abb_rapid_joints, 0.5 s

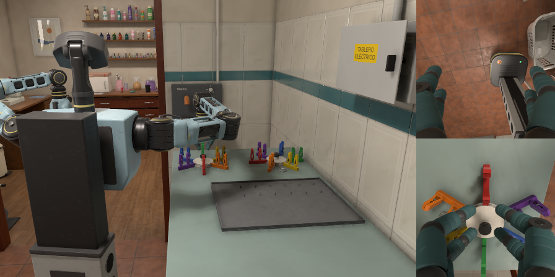R joints 84 53 -74 83 -96 100 109, 536 -317 117, 0 0 -100, -18 98 0, 24, tips 19 -20 131, 19 20 131, -19 20 131, -19 -20 131. L joints 140 65 -120 113 114 -97 134, 407 284 225, 0 0 -100, 0 -100 0, 112, tips 19 66 131, 19 -66 131, -19 -66 131, -19 66 131. Torso joints 703. Base. Camera -914 -487 582, 95 10 -28, 10 -100 -1
T_ROB_R: MoveAbsJ [83.6,52.9,-74.3,83.2,-95.6,99.8,109.1], vmax, fine, tool0;
T_ROB_R: g_MoveTo 24.2;
T_ROB_R: Set_thumb [18.6,-20.1,130.6];
T_ROB_R: Set_index [18.6,20.4,131.1];
T_ROB_R: Set_middle [-18.6,19.9,130.9];
T_ROB_R: Set_ring [-18.6,-20.3,130.9];
T_ROB_L: MoveAbsJ [139.8,65.0,-120.2,113.1,114.0,-97.1,134.1], vmax, fine, tool0;
T_ROB_L: g_MoveTo 111.7;
T_ROB_L: Set_thumb [18.6,66.1,131.0];
T_ROB_L: Set_index [18.6,-66.1,131.0];
T_ROB_L: Set_middle [-18.6,-66.1,131.0];
T_ROB_L: Set_ring [-18.6,66.1,131.0];
Set_torso [702.9];
Set_base [0.0,0.0,0.0];

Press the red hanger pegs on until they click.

T_ROB_R: MoveAbsJ [82.8,53.3,-74.3,84.1,-95.4,99.1,111.8], vmax, fine, tool0;
T_ROB_R: g_MoveTo 24.9;
T_ROB_R: Set_index [18.6,20.5,131.1];
T_ROB_R: Set_middle [-18.6,19.6,131.1];
T_ROB_R: Set_ring [-18.6,-19.7,131.1];
Set_base [0.2,0.0,0.0];
